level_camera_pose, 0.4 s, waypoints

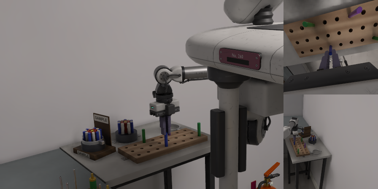R 64 491 1388, 0 100 -1, 83 1 56, 10. Camera 576, -1 24 97, 100 6 0
R516623597500600499583501556010

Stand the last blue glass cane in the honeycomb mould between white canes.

R512607601500600499583501556000
